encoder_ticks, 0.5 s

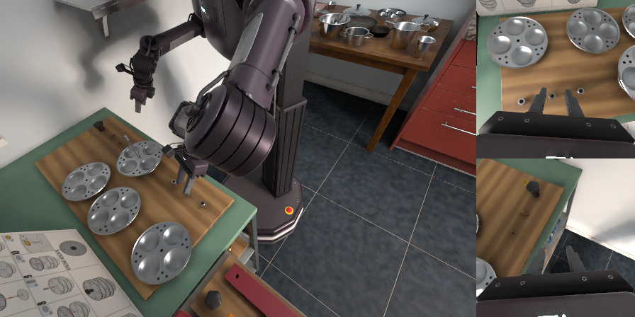R joints -15 37 -11 120 -35 -78 -82, 411 -285 906, 39 -27 -88, -58 -82 0, 42. L joints 73 44 -124 121 -41 -63 -21, 379 170 875, 52 9 -85, 17 -99 0, 36. Torso joints 842. Base. Camera 356 617 1460, -23 -59 -77, -88 46 -9
1875,2470,1927,3419,1651,1156,1112,42,2883,2552,642,3419,1578,1332,1810,36,842,0,0,2048

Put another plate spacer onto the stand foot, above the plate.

1875,2469,1927,3419,1651,1155,1111,42,2886,2546,626,3413,1590,1330,1815,36,842,0,0,2048
